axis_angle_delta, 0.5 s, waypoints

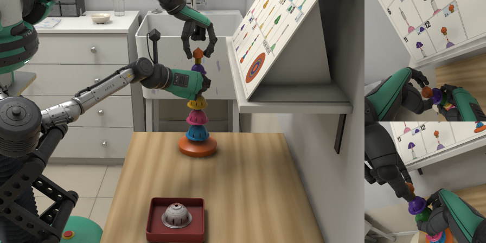R 586 2 212, 22 81 -55, 96 -26 1, 22, tips 16 21 124, 16 71 125, 7 45 62, -10 43 56, -22 42 51. L 589 8 305, 1 -1 -100, -92 -40 0, 36, tips 15 -21 124, 23 -72 126, 6 -72 125, -10 -40 66, -22 -40 59. Base. Camera 590 -1102 653, -4 89 -45, 100 4 -1

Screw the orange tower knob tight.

right position: 0.0 0.0 -0.6; rotation: -0.60 0.79 -0.14 0.6; gripper: 0.7; thumb: -0.2 2.0 -0.5; index: 0.2 -2.0 -0.5; middle: 0.0 -0.1 0.1; ring: 0.0 -0.1 0.0; little: 0.0 0.0 0.0
left position: 0.0 -0.2 0.1; rotation: 0.00 0.00 1.00 51.9; gripper: 2.3; thumb: 0.0 -0.7 0.0; index: 0.0 1.0 0.0; middle: 0.0 0.6 0.0; little: 0.1 0.0 -0.1
base: 0.0 0.0 0.0
